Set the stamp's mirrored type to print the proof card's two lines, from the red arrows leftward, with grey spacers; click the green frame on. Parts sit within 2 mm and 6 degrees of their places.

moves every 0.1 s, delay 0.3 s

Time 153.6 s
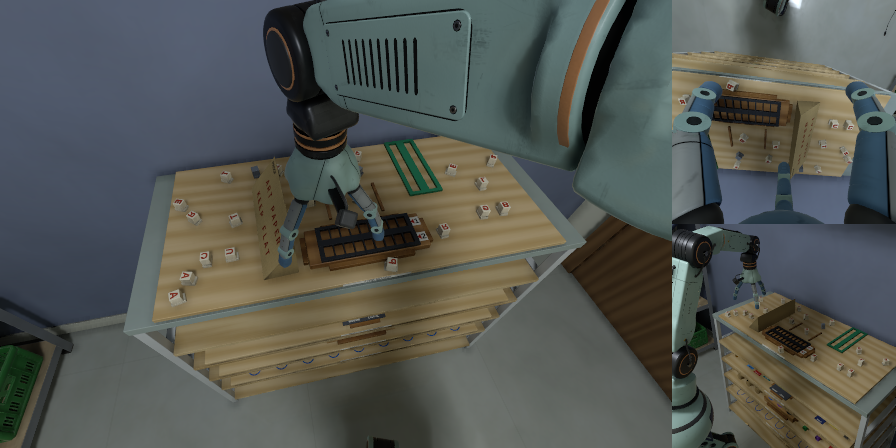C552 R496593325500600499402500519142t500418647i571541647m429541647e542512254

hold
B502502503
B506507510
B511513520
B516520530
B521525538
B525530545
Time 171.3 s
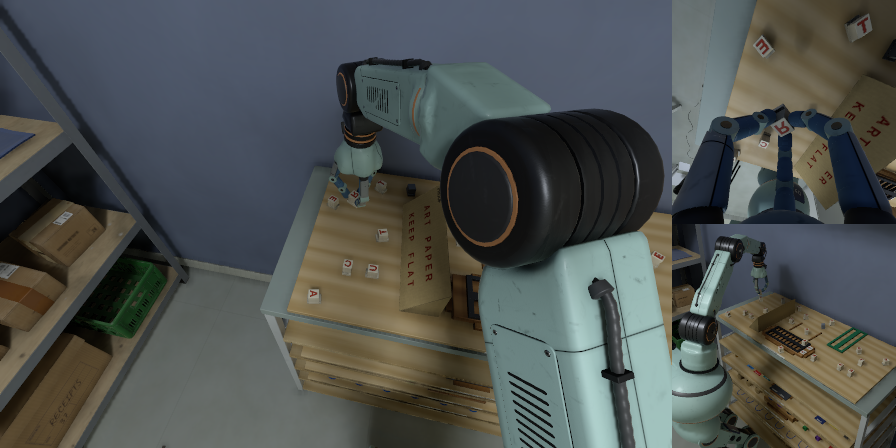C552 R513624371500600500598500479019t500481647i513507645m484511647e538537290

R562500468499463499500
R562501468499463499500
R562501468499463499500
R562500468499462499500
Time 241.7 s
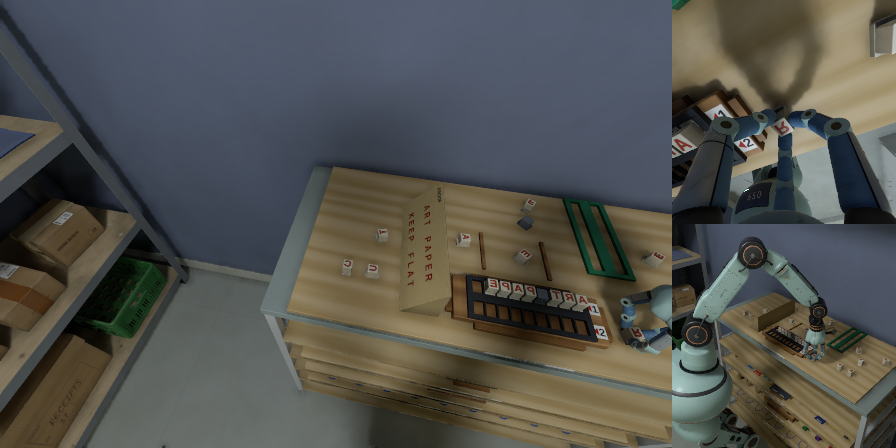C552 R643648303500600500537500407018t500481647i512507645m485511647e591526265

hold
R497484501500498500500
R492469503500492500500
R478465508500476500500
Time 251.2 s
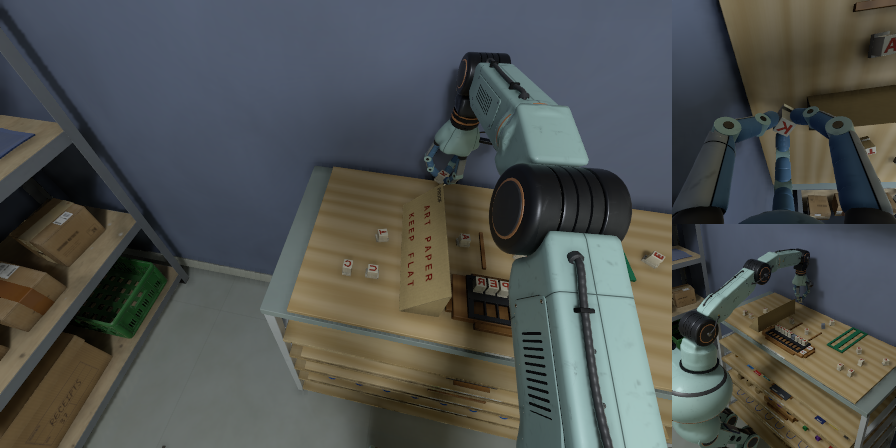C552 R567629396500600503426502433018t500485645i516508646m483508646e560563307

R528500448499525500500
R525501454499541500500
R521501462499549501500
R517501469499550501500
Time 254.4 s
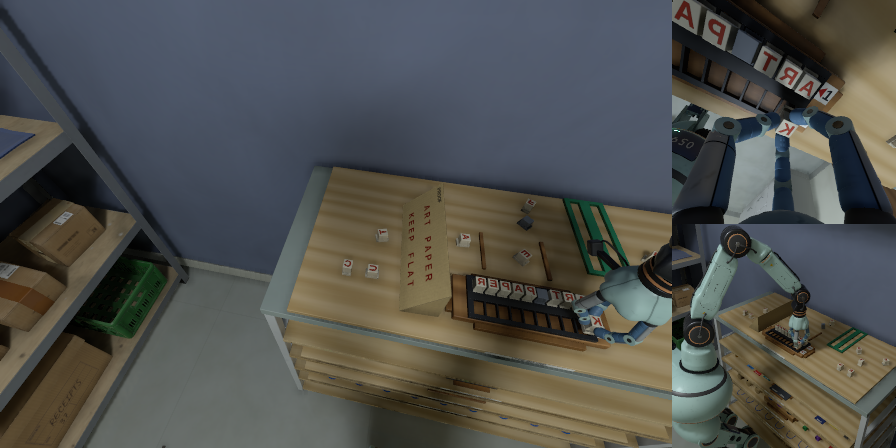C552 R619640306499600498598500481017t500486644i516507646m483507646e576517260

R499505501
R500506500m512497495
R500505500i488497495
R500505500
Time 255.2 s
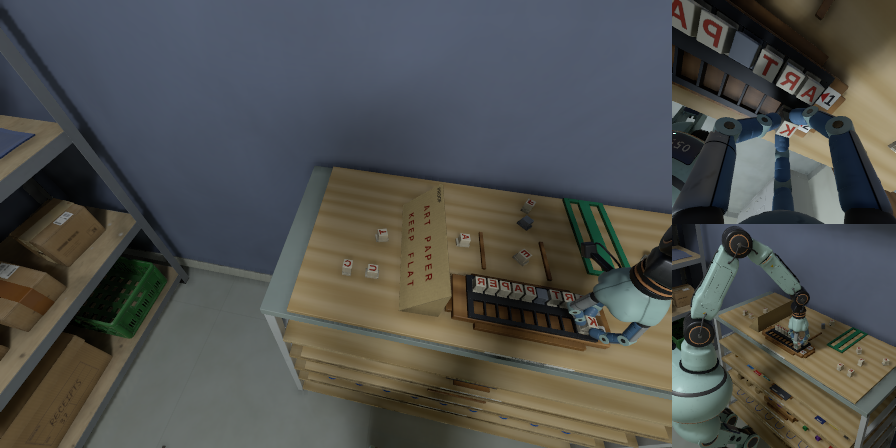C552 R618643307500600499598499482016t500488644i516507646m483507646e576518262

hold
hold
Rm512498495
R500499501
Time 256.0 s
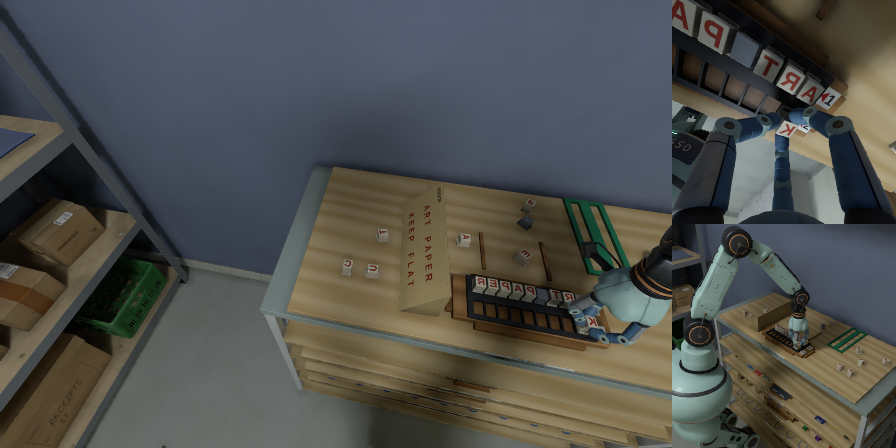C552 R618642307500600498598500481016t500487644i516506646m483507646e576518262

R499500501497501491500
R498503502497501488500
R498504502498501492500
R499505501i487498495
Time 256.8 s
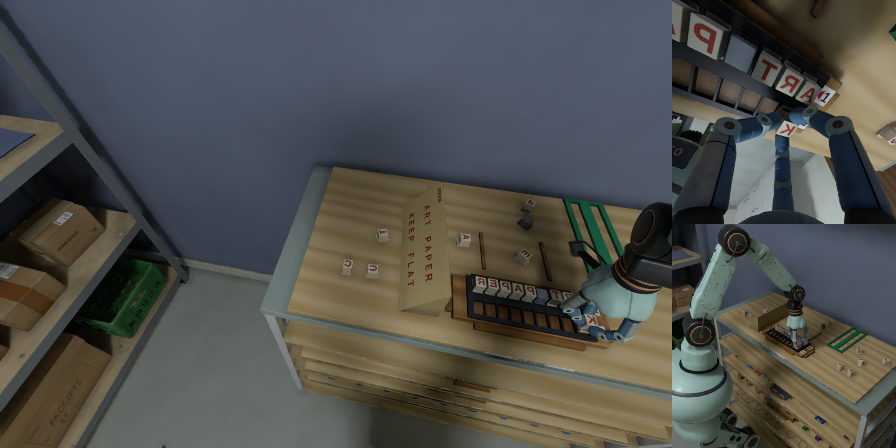C552 R618642307513599495597486480016t500487644i516506646m483507646e573517262

R501503499500500500500
R500502499
R500502500
R500501500m514498495
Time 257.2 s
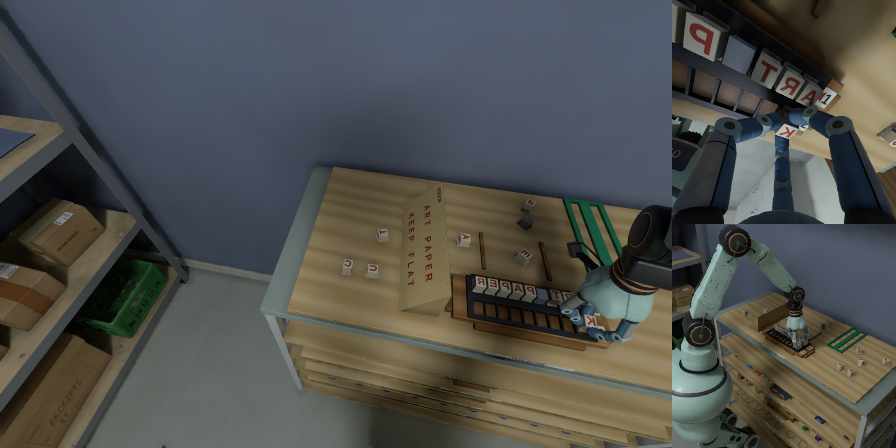C552 R618643307514599495597486480016t500488644i516506645m482507646e573518262

R500498500
R500496500
R500496499499500501500m514498494
R500499499493499501500t500501499
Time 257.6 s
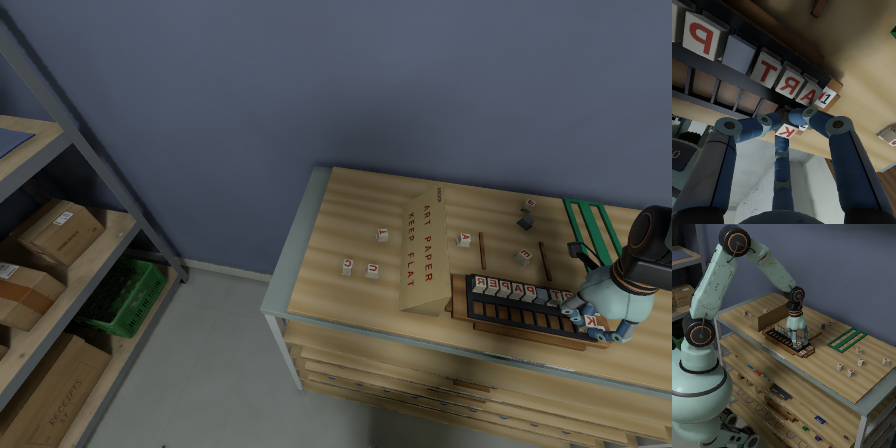C552 R618643307514599495597486480016t500488644i516506645m482507646e573517262

R500502499489499501500
R499504500i488499495
R500505500497500500500t500501500
R500506499
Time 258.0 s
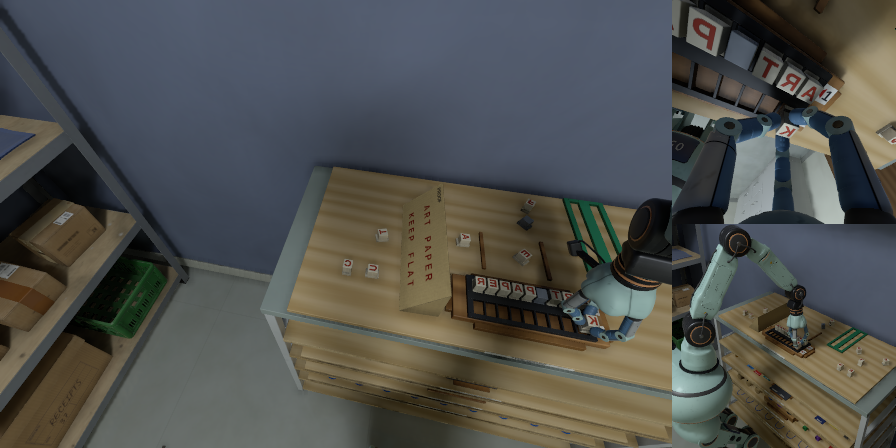C552 R618642307513599489597485482016t500487644i516506646m483507646e573518263

R500506500
R500505500
R500500500
hold
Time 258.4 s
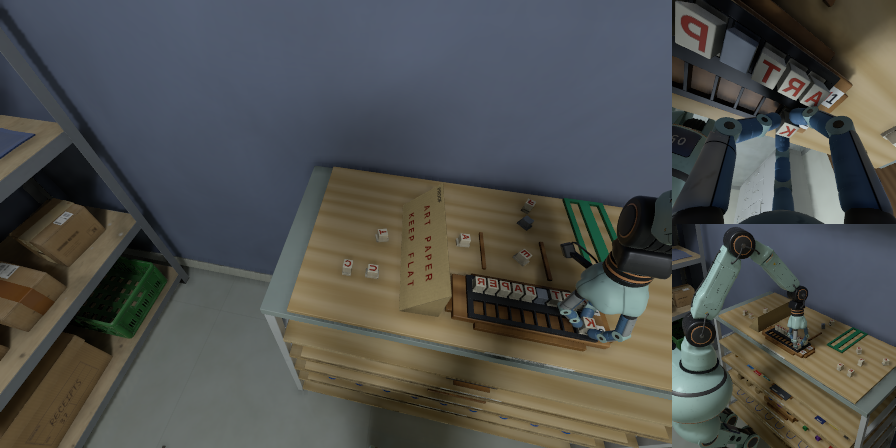C552 R618644307513598484597485483016t500487644i516507646m483507646e575520266

hold
hold
Ri488499496
hold
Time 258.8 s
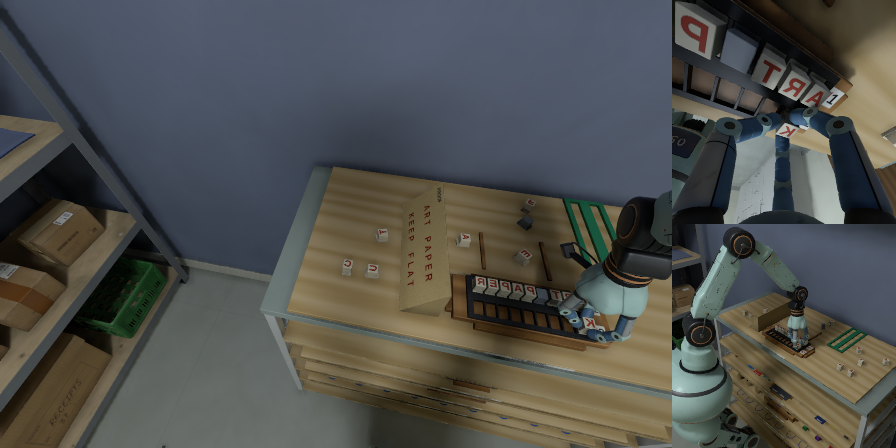C552 R618644307513598484597485483016t500487644i516507645m483507646e574520266

Ri490498496m511497495
Ri495499498m505499498
Rt500499500i501500500m499500500
Rt500497500i502502500m498502500
Rt500495500i504502500m497502500
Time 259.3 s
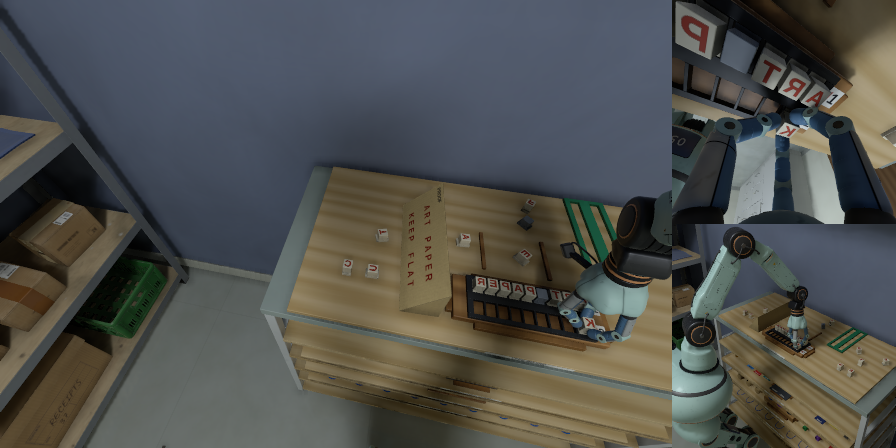C552 R618644307513598484597485483016t500487644i516507646m483507646e575520266

Rt500496500
hold
Ri504502501
R500500501
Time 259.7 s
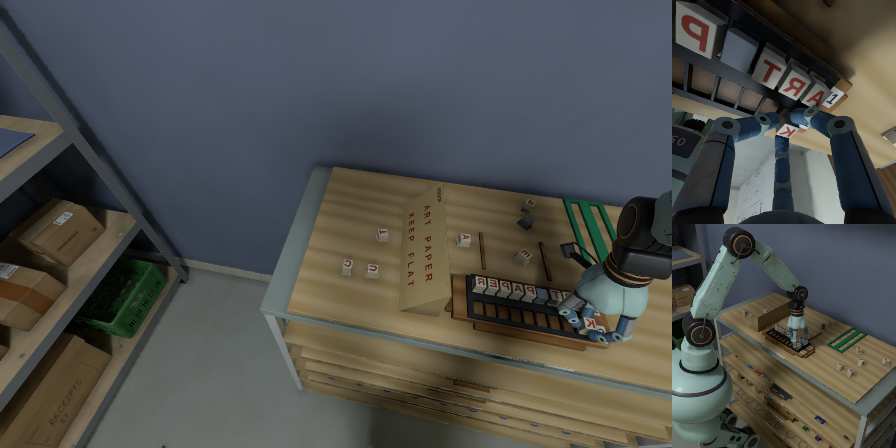C552 R618644307513598484597485483021t500485644i517508645m480508646e575520266

R500489501i505502501m501500500
R500476502500499501500
R496474514502494502500t500498501i501501500m501501500
R491480531503487503500t500496501i499501500
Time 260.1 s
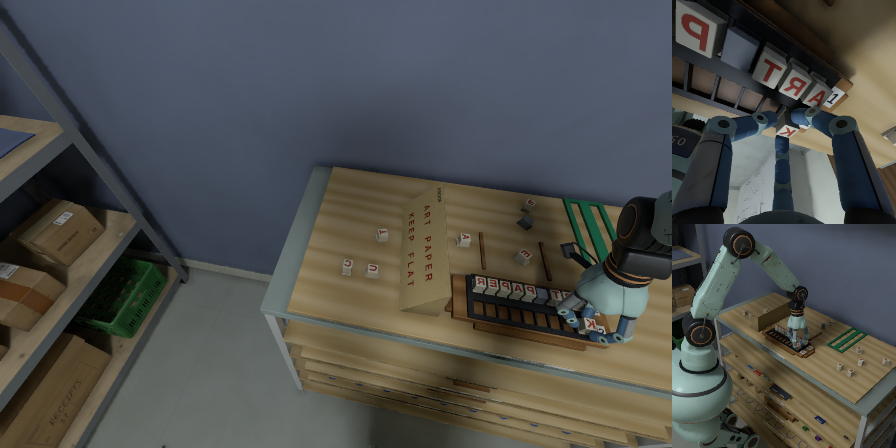C552 R618644307513598484597485483024t500483644i517509645m479509646e574520266

R488489541503481504500t500495502m500502500
R488496543504477505500i499501501
R488499542505475506500
R489499542504474506500t500499501
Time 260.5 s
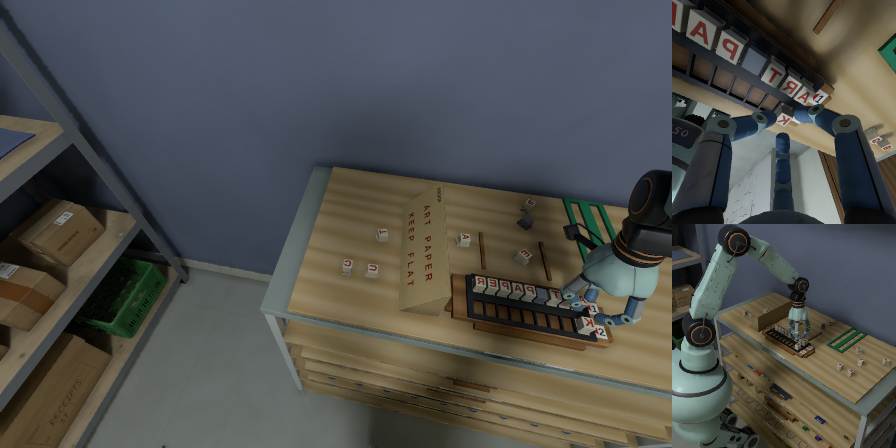C552 R616635311512598487598487489027t500482644i521510646m480510646e572518264

R489501542503475506500
R489503540503478506500t500499500
R491505532502485505500
R494507522501493503500
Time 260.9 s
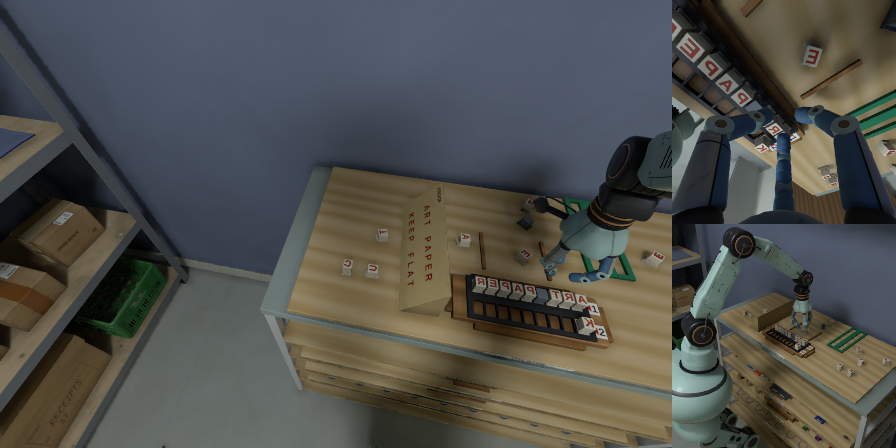C552 R610633332506600497596495528030t500477646i520511647m480511646e572522270

R497506512501497501500
R499502504
hold
hold
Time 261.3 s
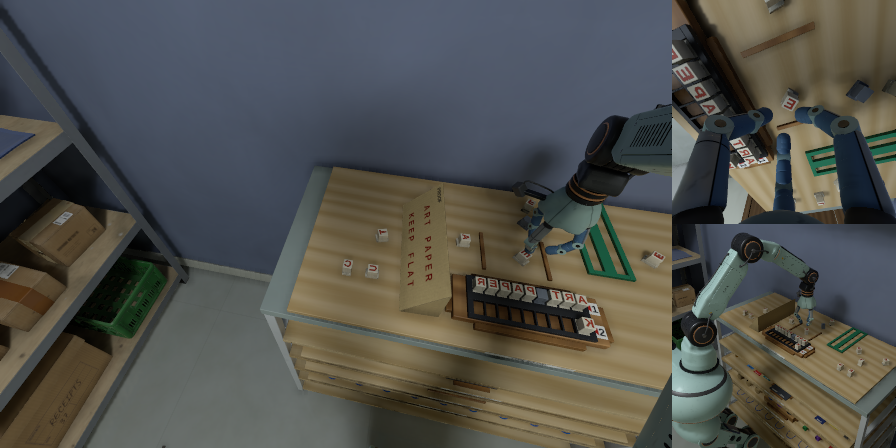C552 R606635346499600499587501549031t500477646i520511647m480511646e574528278

R501515499500499499500
R501529499500498499500
R501530500
R500524500t500504500i495497499m504498500
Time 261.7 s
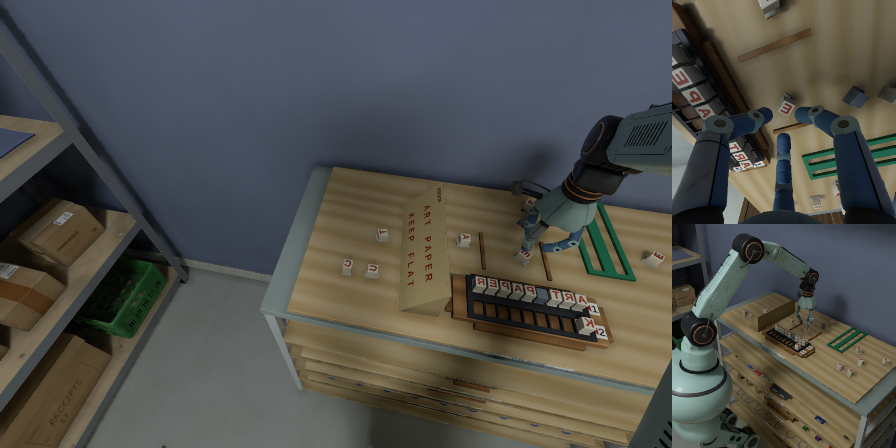C552 R606635347499600500587500550031t500476646i520511647m480511646e574529279

R500513500i495497499
Rt500504500i495498500
Rt500504500i500501500m500501500
Rt500504500
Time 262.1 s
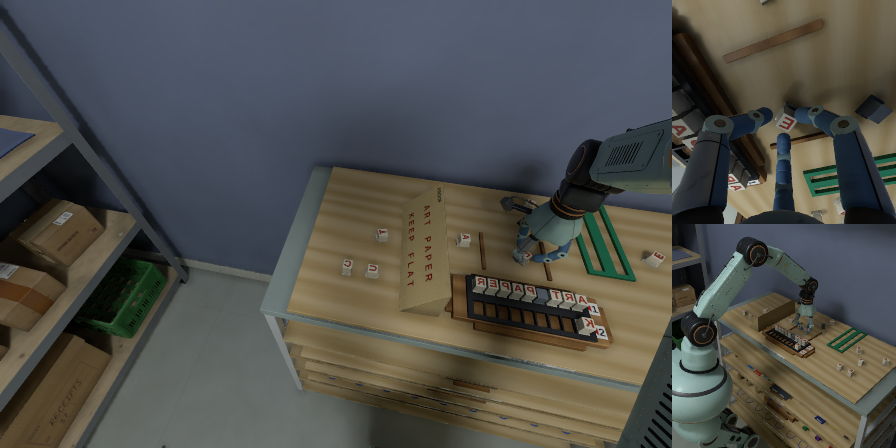C552 R606647347500600500586500552029t500477646i520511647m480511646e576533283

Rt500504501m500501500
Rt500501499i495498498m504498498
Rt500503498i491495497m509495497
Rt500505496i487493494m512493494
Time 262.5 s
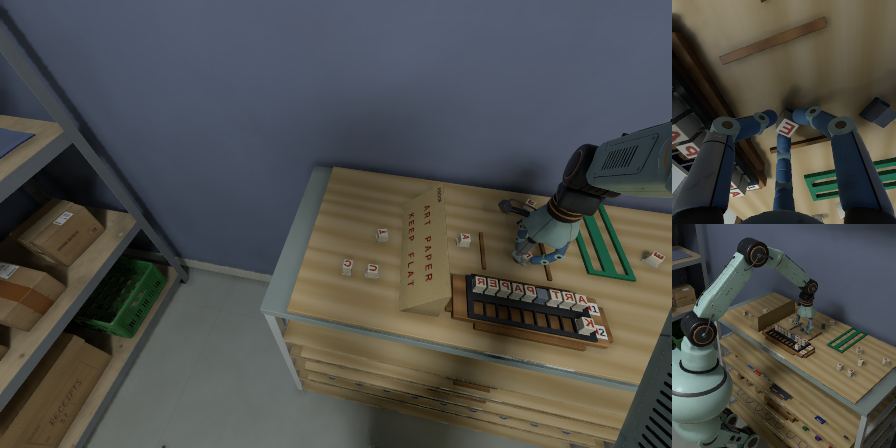C552 R606648347500600500586500552024t500483646i518510647m481511647e576533283

Rm512494495
Ri489496495
hold
hold
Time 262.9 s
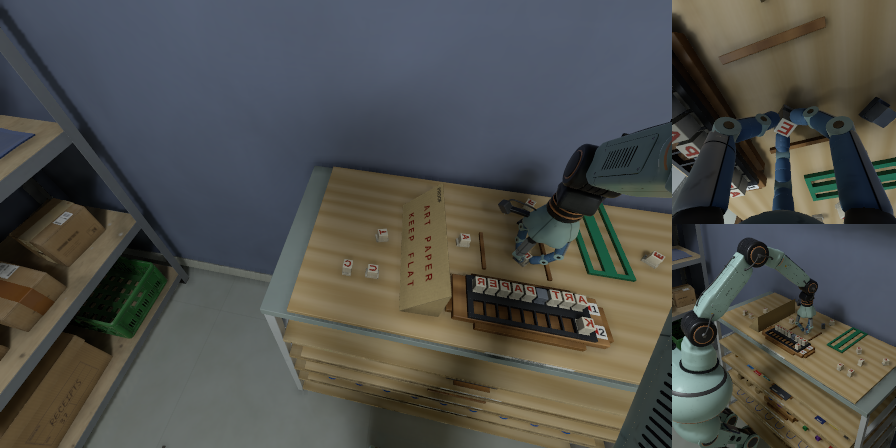C552 R606648347500600500586500552018t500486645i516507646m483508646e576533283

R500487499m511497495
R501473496500503500500
R503465483500511500500
R505465468500520500500
R507474454500527500500
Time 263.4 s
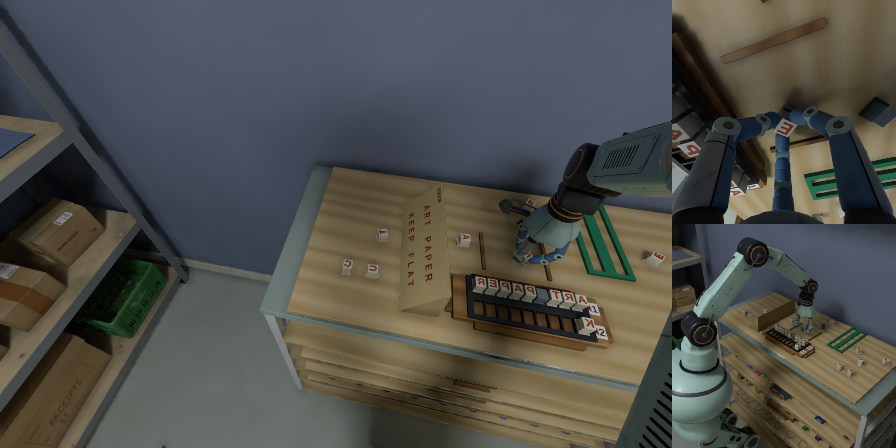C552 R606648347500600500586500552018t500486644i516507646m483508646e576532282

R508487446500530500500
R508497444499530501500
R508503446499528501500i488497495
R507511456499521500500
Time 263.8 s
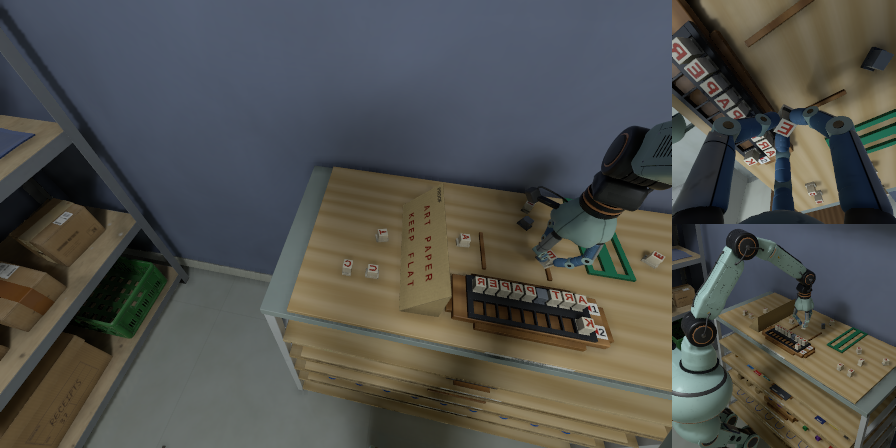C552 R608632335501600501596499527018t500486644i516507646m483508646e573522270

R504516469499513500500
R502519484499506500500
R501518495t500503499
R501511500
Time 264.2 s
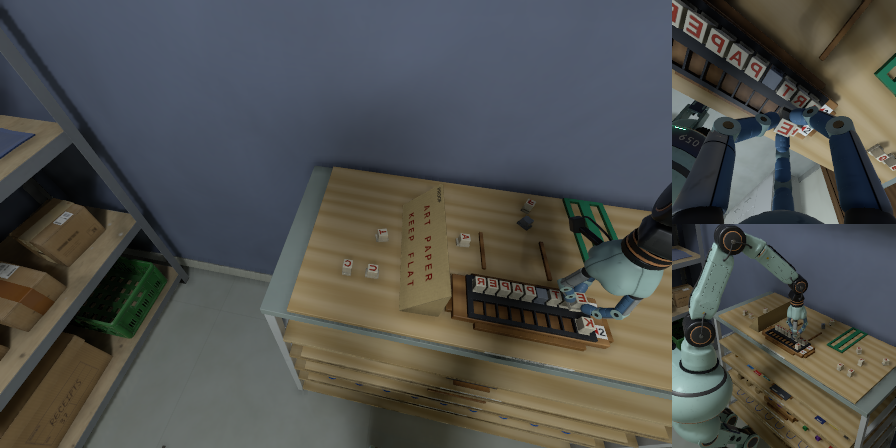C552 R612633312500600500599500487018t500486644i516507646m483508646e571515258

R500504500
hold
hold
hold
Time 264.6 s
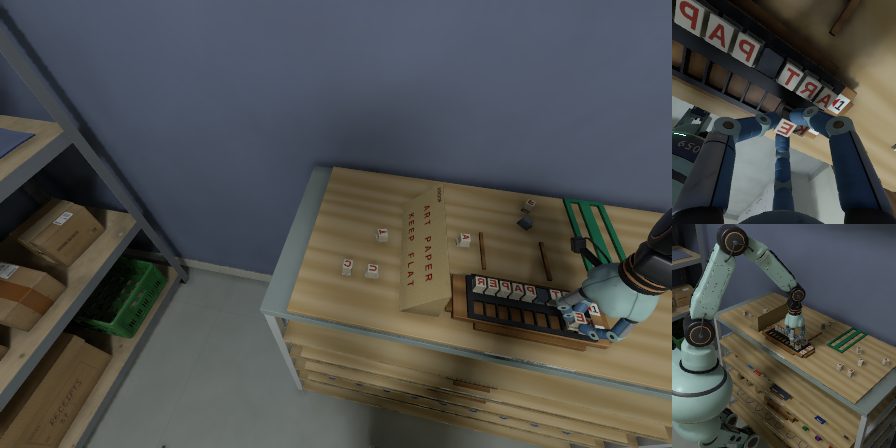C552 R612640308500600500598500482018t500486645i516507646m483508646e573516259

R501501501500501499500
R501502500500502499500m512497495
R500504500
R500505500
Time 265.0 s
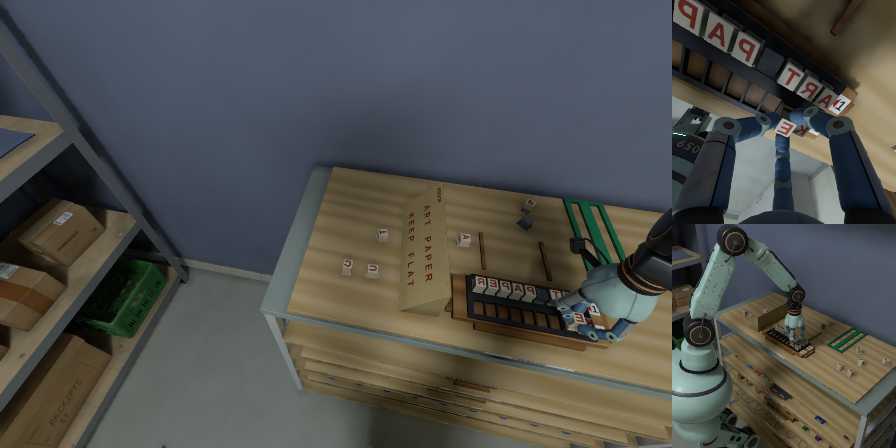C552 R612640308500600500598500482018t500486645i516507646m483508646e573516260

R500506500
R500505500
R500503500
hold
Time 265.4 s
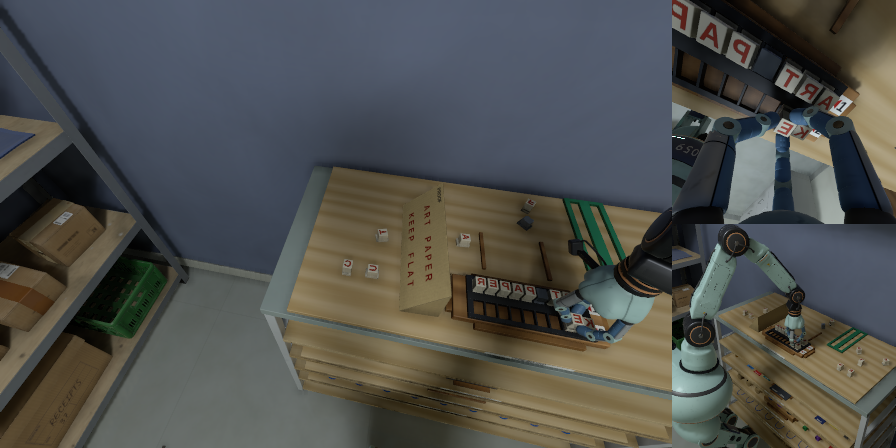C552 R613642308501600500598499480018t500486645i516507646m483508646e573517261

hold
Ri490498496m510498496
Rt500501500i496499499m504499499
Rt500499500i501500500m499500500
Rt500497500i502501500m498501500
Rt500496500i503502500m497502500
hold
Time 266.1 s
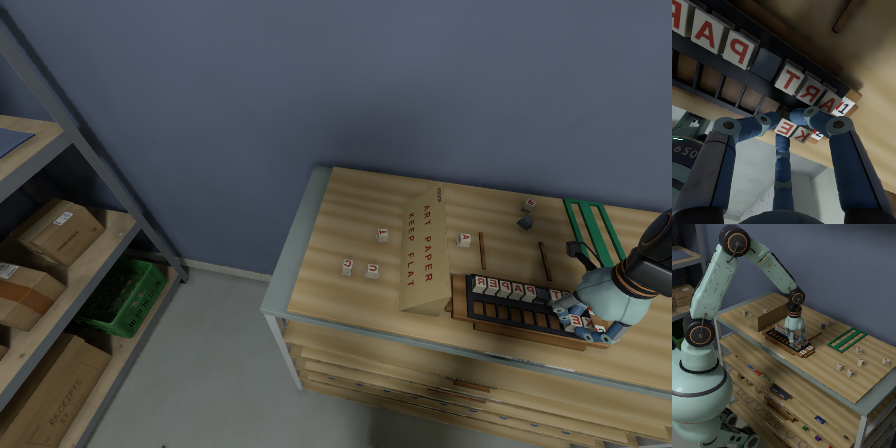C552 R613643308501600500598499480018t500486645i516507646m483508646e574517261

hold
Rt500497501i501502500m500501500
Rt500496501m500501500
R501489500t500496501i501502500m500501500
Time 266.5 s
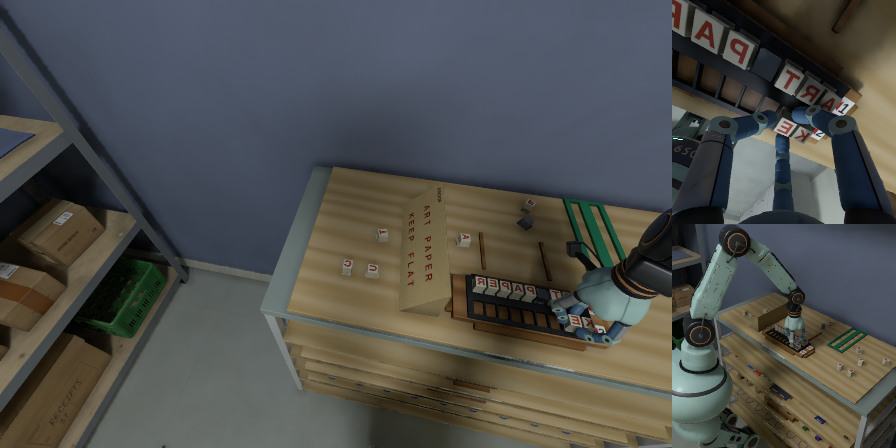C552 R613643308501600500598499480025t500482645i519509646m480509646e574517261

R502476501m500501500
R515476508500501500500
R531484518m500501500
R545493526500502500500
R552498530501504499500
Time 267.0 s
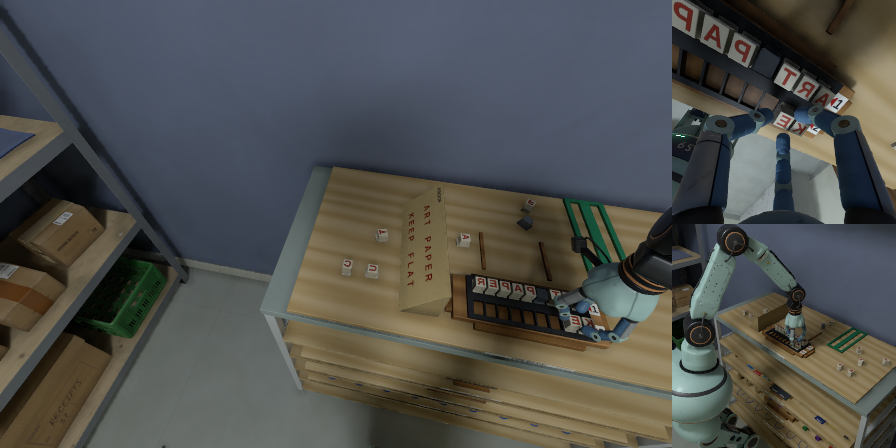C552 R613638308501600500598499480030t500477646i520511646m480511646e572516259

R553500531501505499500
R553500531502504499500
R554500531502504499500
R553500531502504499500
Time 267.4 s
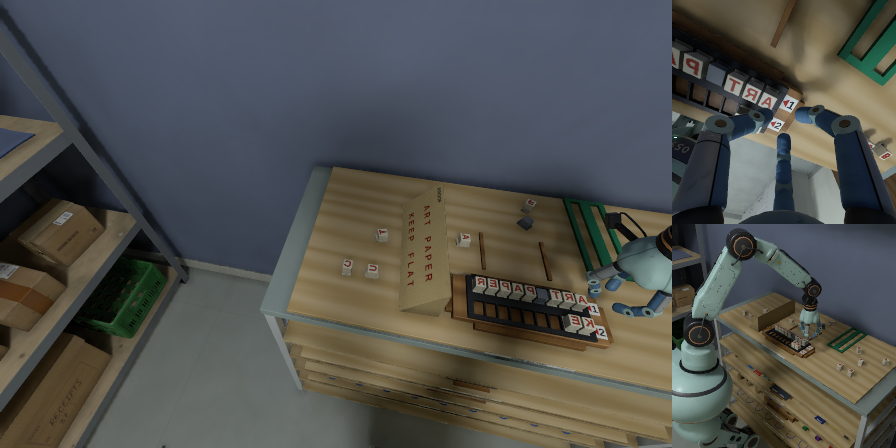C552 R627634316501600500597499478031t500477646i521511646m480512646e581521265

R553500530502504499500
R551500530501504499500
R546500527501503499500
R539501523501502498500
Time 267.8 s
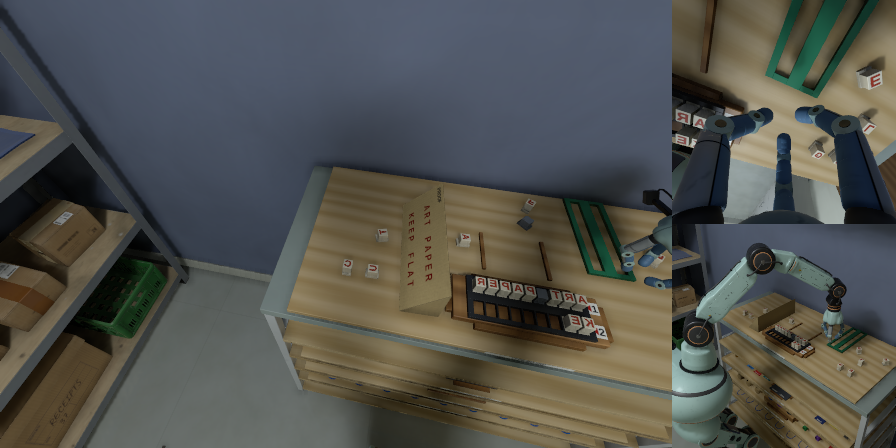C552 R653634332501600502596499470031t500477646i521511646m480512646e595536275

R529503517
R520506512501501499500
R511505507
hold
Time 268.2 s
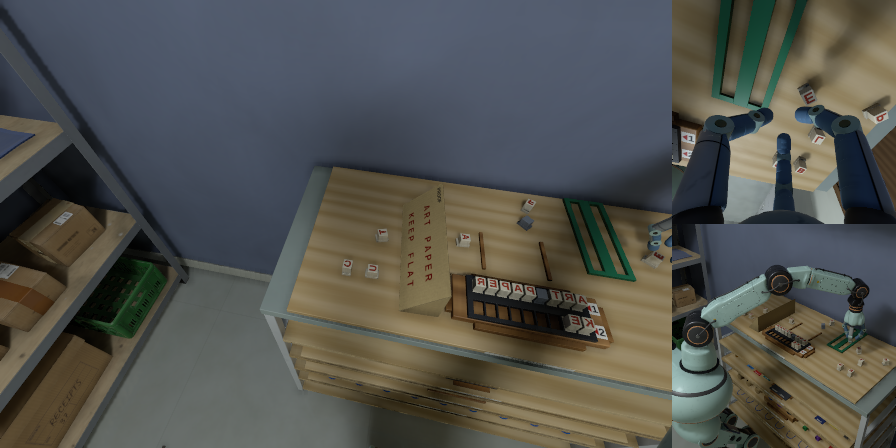C552 R673634343502600502594499466031t500477646i521511646m480512646e609557282

hold
hold
R505515501501500499500
R509529502502499498500
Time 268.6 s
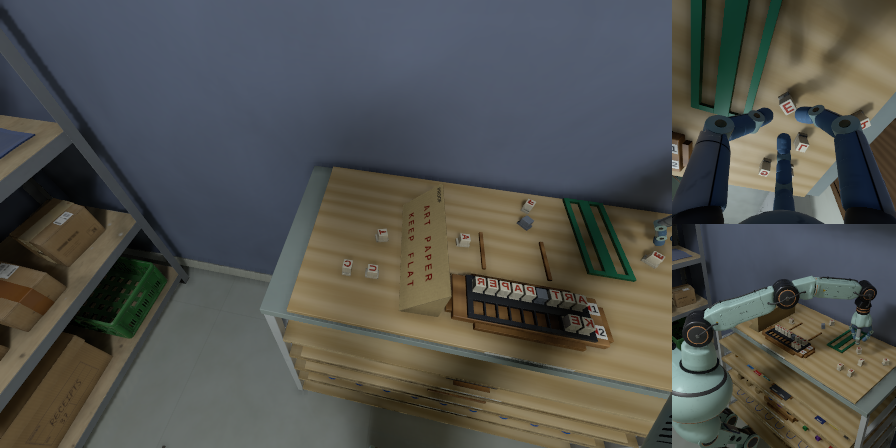C552 R679636346503600503594498465031t500477646i521511646m480512646e614569285

R507530502502499498500
R502523501501500499500t500504500i496498500m504498500
R500513500
hold
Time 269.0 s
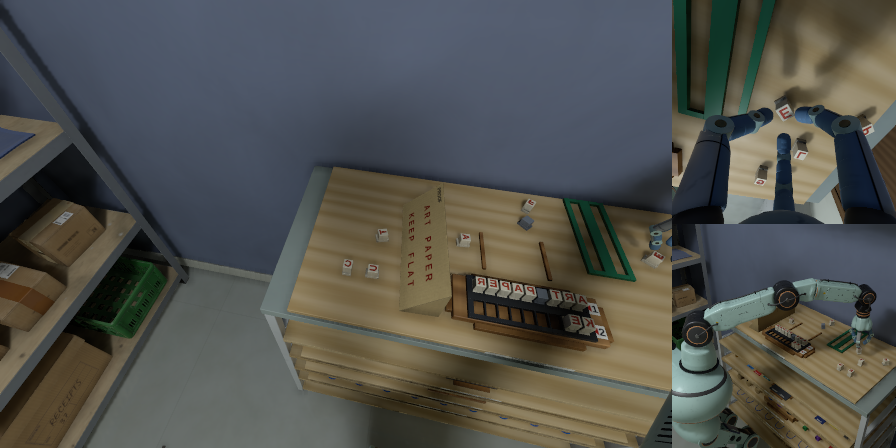C552 R681642347504600504594497466031t500477646i521511646m480512646e615571285

Rt500499500i496498500m499500500
Ri496498500m499500500
Ri496498500
Rt500503500i498499499m504498499
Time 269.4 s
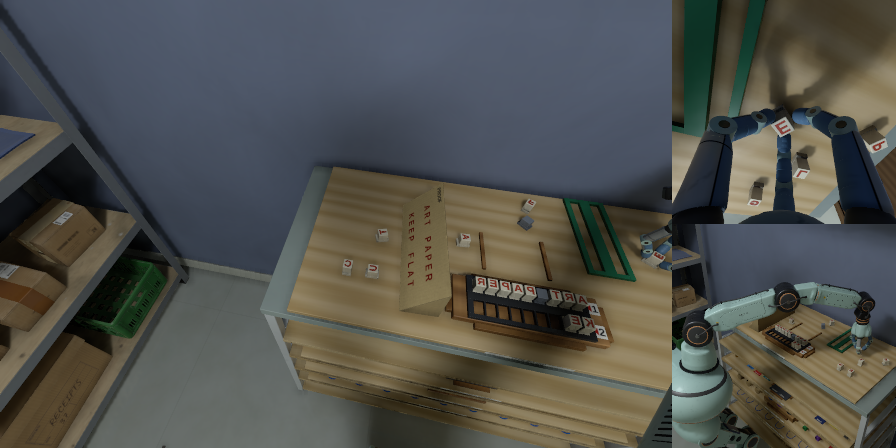C552 R681648347505600505594497466025t500480646i517509646m482511647e615572285

Rt500507498i495498497m508495497
Rt500508497i493497495m511494495
Rt500506497i495498497m507495496
Rt500505498i496498498
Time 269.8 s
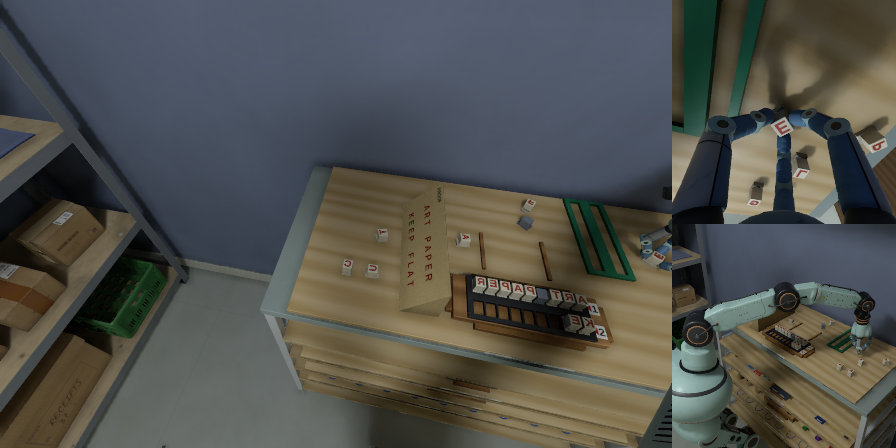C552 R681648347505600505594497466023t500479646i514507646m482511647e615572285

hold
hold
R498485499500499500500
R493470497500495500500
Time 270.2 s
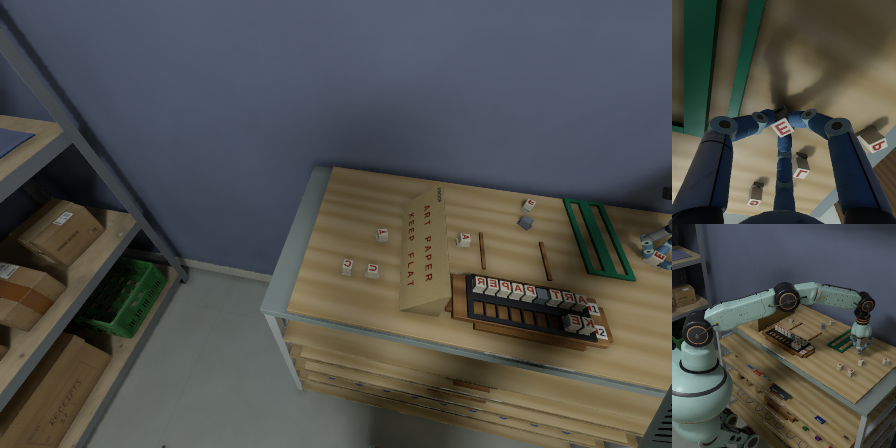C552 R681648347505600505594497466019t500481646i513507645m484510646e615572285

R478464489500484500500
R463467481499471500500
R454476476499461500500t500506498m506494497
R450487474498454501500t500507497i495497497m508493496
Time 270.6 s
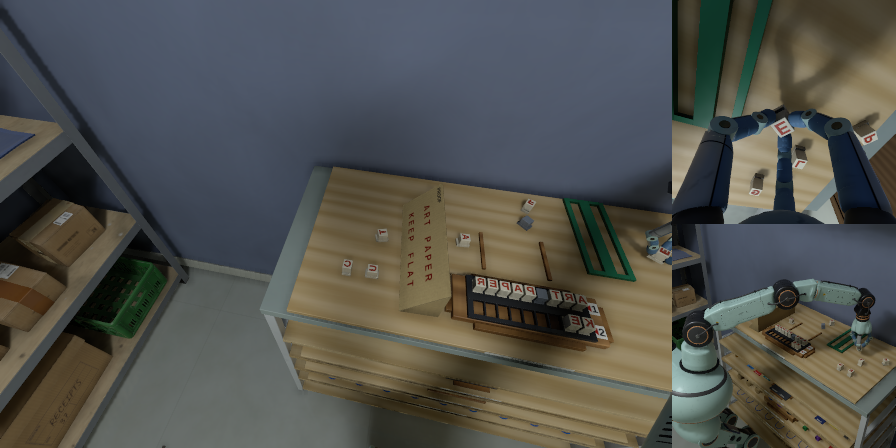C552 R680642346505600505595497469019t500481646i513507645m484510646e614567284

R449495474498451501500t500508497i494497497m509493496
R450498475498451501500
R449499475498451500500m509492495
R450500475498452500500
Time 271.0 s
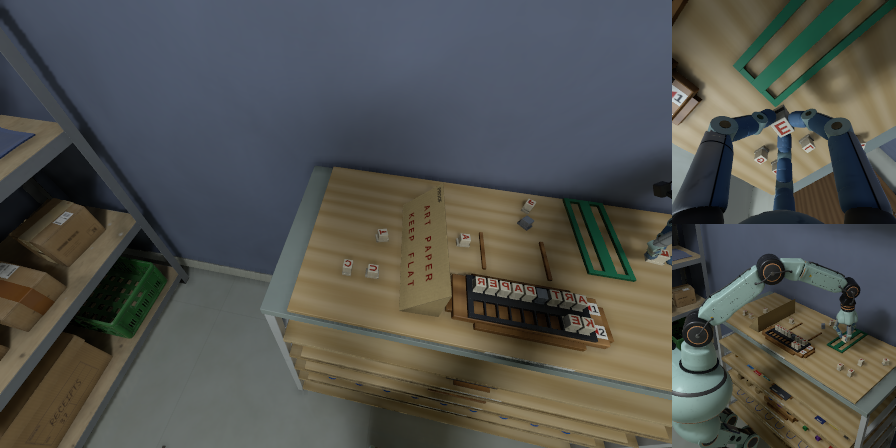C552 R662632337502600507597497522019t500481646i513507645m484510646e600541277

R450501475498452500500
R450501475498451500500
R449502475498452500500
R449504474498455500500
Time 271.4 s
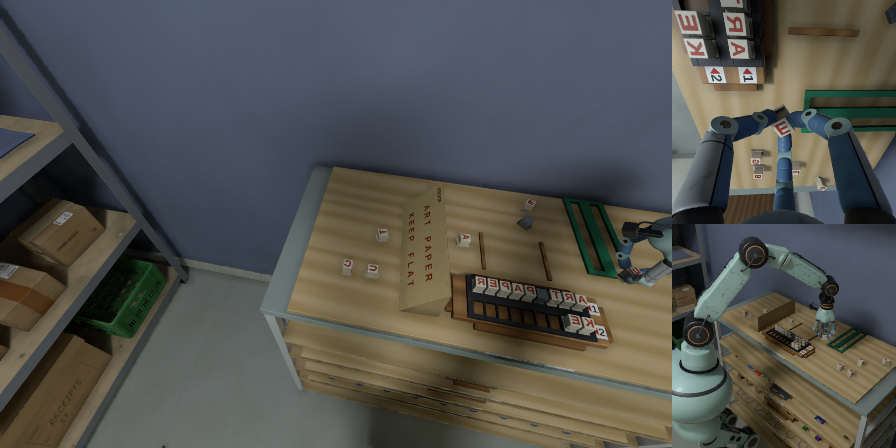C552 R643631327499600505565497576019t500481646i512507645m484510646e587526269

R453508476499465500500
R460513480499479501500
R476518488499490501500
R492520496
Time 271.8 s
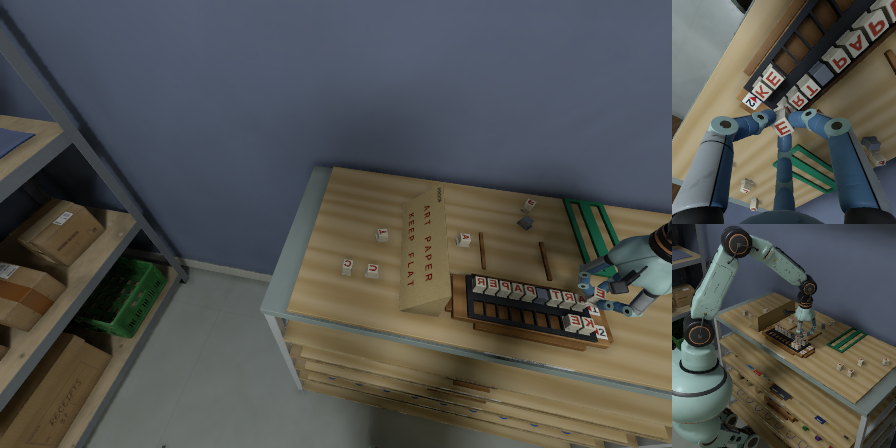C552 R621632316497600502499498600019t500481646i512507645m484510646e574517260

R499515500
R500506501500500500500
hold
hold
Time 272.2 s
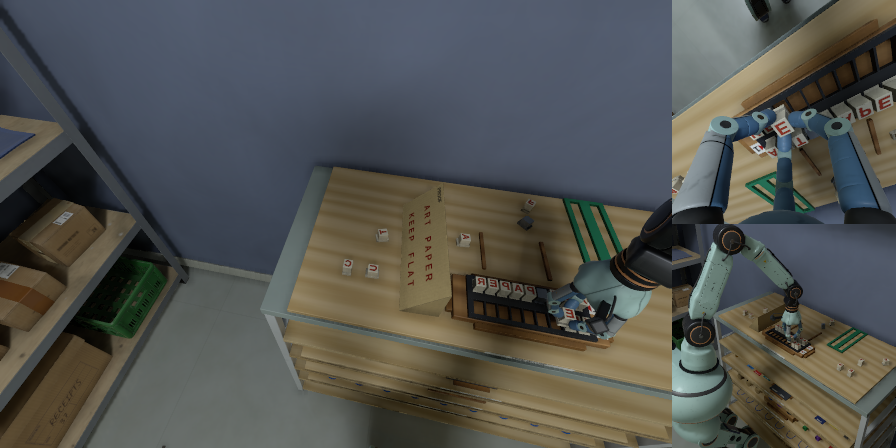C552 R607639308497600500471499596019t500481646i512507645m484510646e571515259

R501499500
R501500500
R501502500500499500500
R501504500
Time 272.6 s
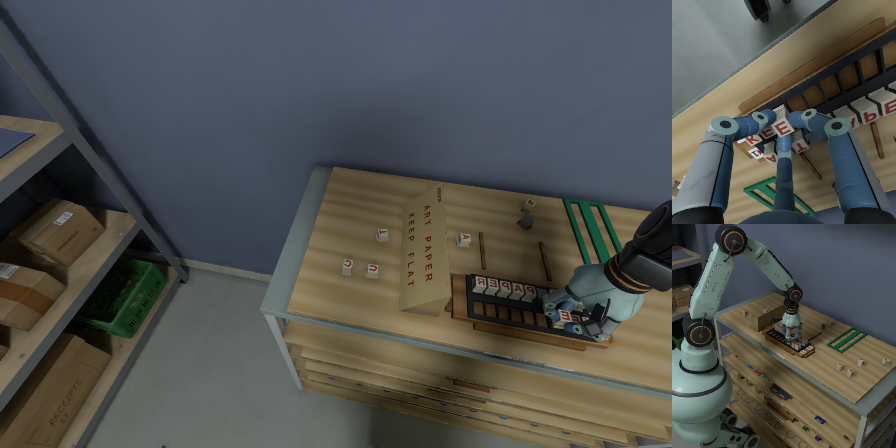C552 R607640309497600500470499596019t500481646i512507645m484510646e571516260

R500505500
R500506500t500508496i495497498m509491495
R500506500
R500504500
